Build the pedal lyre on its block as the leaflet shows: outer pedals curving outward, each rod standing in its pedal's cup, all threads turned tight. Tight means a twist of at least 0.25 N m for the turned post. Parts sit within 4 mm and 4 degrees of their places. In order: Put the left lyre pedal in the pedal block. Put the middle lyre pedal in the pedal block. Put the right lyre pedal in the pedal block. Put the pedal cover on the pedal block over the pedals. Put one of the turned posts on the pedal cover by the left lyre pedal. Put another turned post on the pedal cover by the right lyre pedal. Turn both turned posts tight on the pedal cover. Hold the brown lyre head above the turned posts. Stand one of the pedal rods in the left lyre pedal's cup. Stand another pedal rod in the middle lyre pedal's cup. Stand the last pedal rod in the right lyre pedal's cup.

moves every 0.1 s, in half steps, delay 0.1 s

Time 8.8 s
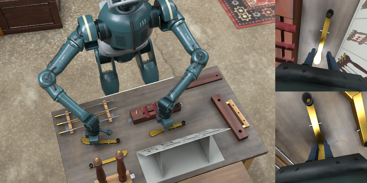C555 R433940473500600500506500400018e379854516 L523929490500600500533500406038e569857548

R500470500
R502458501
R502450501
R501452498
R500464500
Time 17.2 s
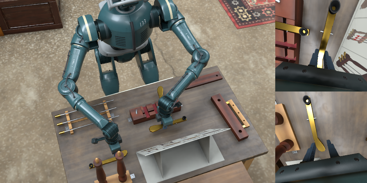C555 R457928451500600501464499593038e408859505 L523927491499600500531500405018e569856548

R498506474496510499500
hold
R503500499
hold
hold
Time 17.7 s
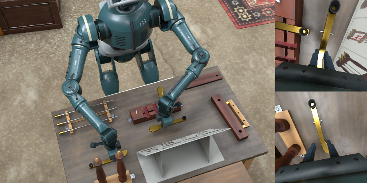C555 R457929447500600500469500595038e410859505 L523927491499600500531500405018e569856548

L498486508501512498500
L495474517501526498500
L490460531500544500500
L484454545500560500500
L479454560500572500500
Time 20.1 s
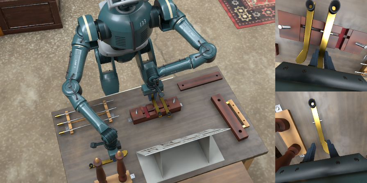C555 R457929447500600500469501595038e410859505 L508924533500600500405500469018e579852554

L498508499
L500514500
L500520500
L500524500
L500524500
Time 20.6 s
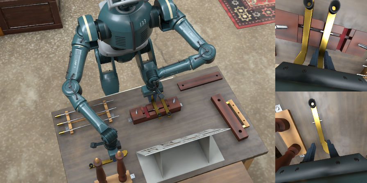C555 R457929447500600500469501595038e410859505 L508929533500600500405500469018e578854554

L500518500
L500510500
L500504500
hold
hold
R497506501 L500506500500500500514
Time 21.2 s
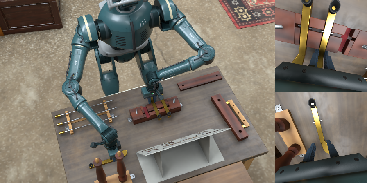C555 R457929447500600499469501595038e410859505 L508931533500600500405500469018e578856554

R496514501502498501500
R494526500
R496534501
R497538501 L502490501
R498538499 L502476501
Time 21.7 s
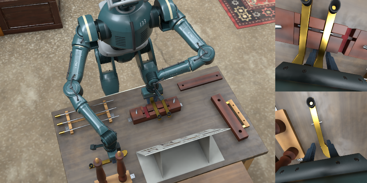C555 R456936448500600501468499595038e412862505 L508931533500600500405500469032e578856554

R500528500 L502456501500498500500
R500520500499500502462 L506440502500494500500
L522428503500480500500
L542426507500464500540
L571436514500448500500
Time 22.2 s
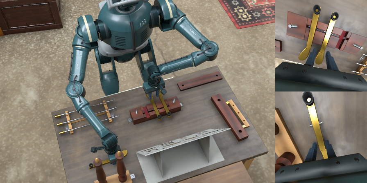C555 R456940448499600500468499595019e414864506 L513915533500600499410500456034e584848557

R500500500 L595452517502436501500
L612476523502434501500e581476597
L617494527500438500500
L620510532500444500500
L619520535500448500500
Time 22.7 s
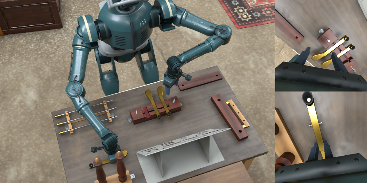C555 R456940448499600500468500595018e413864506 L541909540499600499448499415072e603843583

R500494500 L616530543501450498500
R500484500 L611534548503450499500
R500468500 L607536555500452500500
R500456500 L602538562500454500500
R500450500 L597540572500454500500
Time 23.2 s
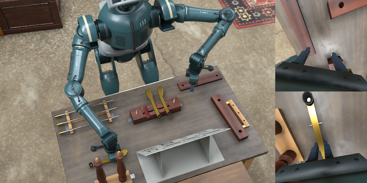C555 R456935448499600500468500595018e411862505 L570918554499600500490500400072e609843616

R500454500 L591540577500454500500
R500464500 L579536582501456498500
R500476500 L567532582501460498500
R500486500 L546524567500470500500
L529516547500480500500
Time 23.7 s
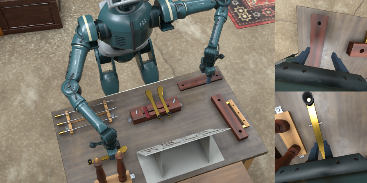C555 R456928448499600500468500595018e409859505 L590927574500600500527500404072e605839640

L514508523
hold
L500500500500500500500
hold
R501496503500498500500
R508490513500492500500
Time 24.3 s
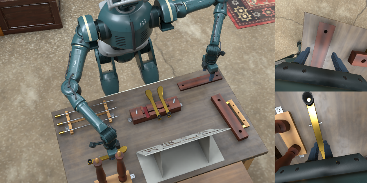C555 R456928448500600500467500595018e409859505 L591928577500600500531500405072e604838642

R516480528500484500500
R529468549499470502500
R537460568499460502500
R546458581500454500500e477480501
R551458585502454501500
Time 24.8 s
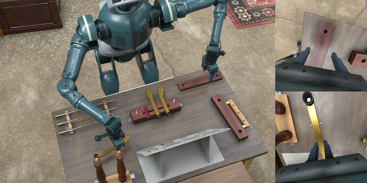C555 R464920462500600499442500582018e403856505 L591928577500600500531500405072e604838642

R554458588502454501500
R555462591500454500500
R555466591500454500500
R555470591501452503500
R555476593501452503500
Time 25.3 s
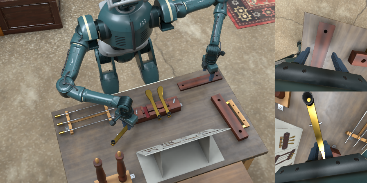C555 R478911485500600500414500551018e406854504 L591928577500600500531500405072e604838642

R554480595500452500500
R552488596500452500500
R550496595500450500500
R545508596500448500500
R540520594500446500500
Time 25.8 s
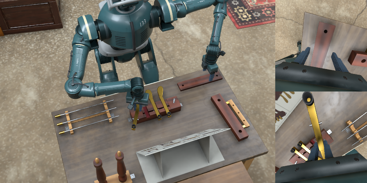C555 R492909511500600499400500507018e417855503 L591928577500600500531500405072e604838642

R531534587502448501500
R522546576502452501500e539520504
R510548554500466500500
R505544531500478500500
R502530515500490500500
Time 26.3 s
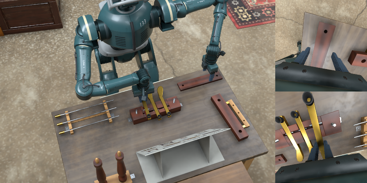C555 R497921528500600500405500470018e426860504 L591928577500600500531500405072e604838642

R501518504
hold
hold
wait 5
R499500497
R499502497499498497500
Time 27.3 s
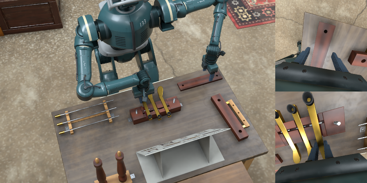C555 R497924529500600500405500469018e426862504 L591928577500600500531500405072e604838642

R498506499
R498508499499498497500
R499514497498498499500
R499520497
R500522500
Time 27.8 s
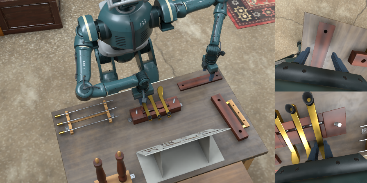C555 R496927528501600499405501467018e425864505 L591928577500600500531500405072e604838642

R500520500
R500514500
R500510500
hold
hold
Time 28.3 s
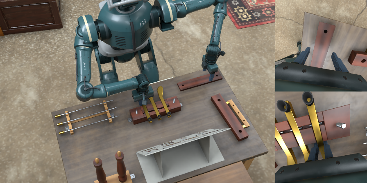C555 R496931528501600499406501467018e425865505 L591928577500600500531500405072e604838642

R500504500500500500514 L500506500
L500514500
L503524499
R500500500 L503532499
R500490500 L500536500
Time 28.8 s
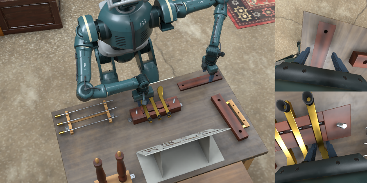C555 R496931528501600499406501467032e425866506 L591932577500600500531500405072e605839640

R500476500 L500534500
R499456497 L500526500
R497440495 L500518500500500500460
R495424484496500499500 L500508500500500500460
R491414470492500498528 L500502500500502500460
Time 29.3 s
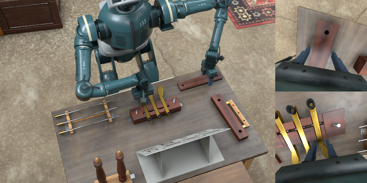C555 R496921527501600499405501467032e424859504 L591939577500600500531500405066e606840637

R481410448487502496500 L500500500500502500460
R473412426485502495500 L500500500500500500490
R469420411485502495500 L500500500500500500490
R469428400485502495500e448446500 L500500500500500500490
R467438393485502495500
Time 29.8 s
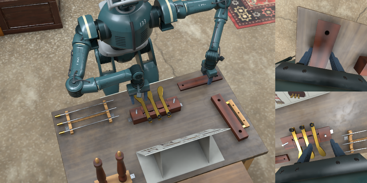C555 R490899509506599486405501469060e412845502 L591939577500600500531500405055e606840637

R465444391485500495500 L500498500
R464448388485500495500 L500492500
R465450386485502495500 L500484500
R465452384485502495500 L498472499
R467452387487502496500 L500462500
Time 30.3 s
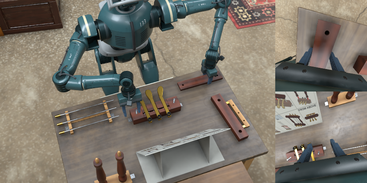C555 R481884479510596473405501470060e401839504 L591937577500600500531500405055e605839638

R466450387487502496500 L500456500
R467448385485502495500 L500458500e491496522
R468448387484502497500e503476499 L500468500e494500519
R472444388484502497500 L500480500e496500513
R474440395485502495500 L500490500e498498506
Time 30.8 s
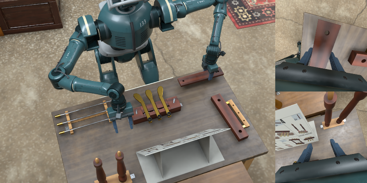C555 R473871449512591461404500471060e400833504 L591927577500600500531500405055e603838643

R476444404485500495500
R483454428487500496500
R492468453
R499484477496500501500
R500494492
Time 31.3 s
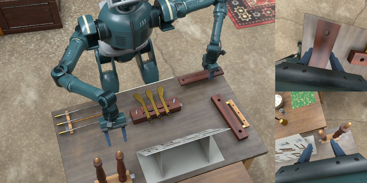C555 R468859430514587453404500471060e405829503 L591926577500600500531500405055e603838643

R500500500498502499500
hold
hold
L492490487
L484478472
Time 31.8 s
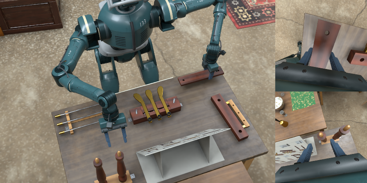C555 R468859429514587452404500472060e405830503 L591926577500600500531500405055e604838643

L469462451
L455450436
L442446425
L432448422
L423454423
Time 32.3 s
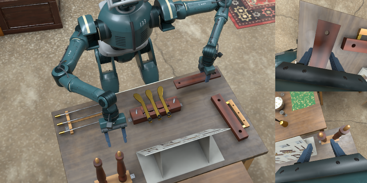C555 R468859429514587452404500472060e405830503 L581915561500600500531500405055e608841626

L416464427e506502387
L408474431e497502382
L405482435e485502376
L402490438e474508376
L400496437e463506377
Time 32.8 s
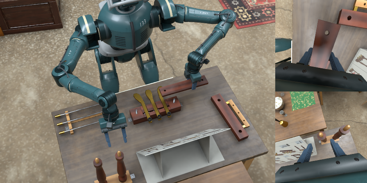C555 R468859429514587452404500472060e405829503 L557908542500600500531500405055e606842594

L398504438499498502500e455508383
L400506439
L405510441
L415514444
L436522457
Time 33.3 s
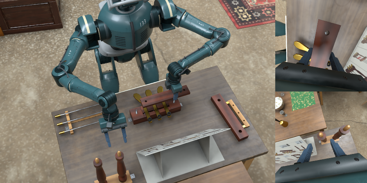C555 R468859429514587452404500472060e405830503 L531909526500600501532501405055e592845565

L459526470
L481524486
L495518496
hold
L502502501
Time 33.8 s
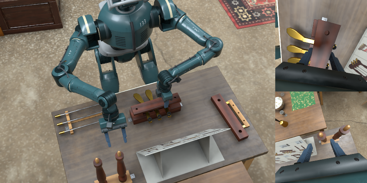C555 R468859429514587452404500472060e405830503 L524915521500600500532500405055e587849560

hold
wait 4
L499500502
L498500506
L497502510499502502500
L498506512
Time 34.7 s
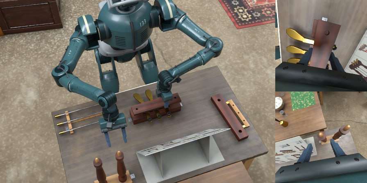C555 R468859429514587452404500472060e405830503 L524915521500600500532500405055e587849561

L498510512497500501500
L498512508
L499514504499500502500
L500516500
L500512500
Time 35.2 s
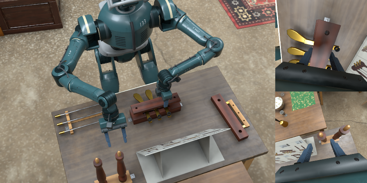C555 R468859429514587452404500472060e405830503 L523918524498600499531500405055e588851562

L500508500
hold
hold
hold
L500502500
L500508500
